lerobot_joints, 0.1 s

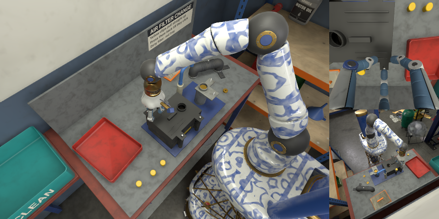R joints 7 33 36 102 -24 53 -21, 494 161 997, 1 0 -100, 50 87 0, 34, tips 0 -25 146, 22 12 147, -22 13 147. Torso joints 589. Base. Camera 160 458 1725, 36 -39 -85, -73 -69 1
{"j1.pos": 6.8, "j2.pos": 32.6, "j3.pos": 35.8, "j4.pos": 102.1, "j5.pos": -23.6, "j6.pos": 52.6, "j7.pos": -20.8, "grip.pos": 24, "thumb_x.pos": 0.0, "thumb_y.pos": -24.9, "thumb_z.pos": 146.1, "index_x.pos": 21.6, "index_y.pos": 12.4, "index_z.pos": 146.6, "middle_x.pos": -21.6, "middle_y.pos": 12.7, "middle_z.pos": 146.5, "t1.pos": 588.9, "forward.pos": 0.0, "left.pos": 0.0, "turn_left.pos": 0.0}

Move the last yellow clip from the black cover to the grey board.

{"j1.pos": 11.8, "j2.pos": 33.2, "j3.pos": 35.5, "j4.pos": 98.2, "j5.pos": -22.7, "j6.pos": 55.9, "j7.pos": -27.9, "grip.pos": 24, "thumb_x.pos": 0.0, "thumb_y.pos": -25.0, "thumb_z.pos": 146.1, "index_x.pos": 21.2, "index_y.pos": 12.4, "index_z.pos": 146.7, "middle_x.pos": -21.5, "middle_y.pos": 12.9, "middle_z.pos": 146.5, "t1.pos": 588.8, "forward.pos": 0.0, "left.pos": -0.1, "turn_left.pos": 0.0}
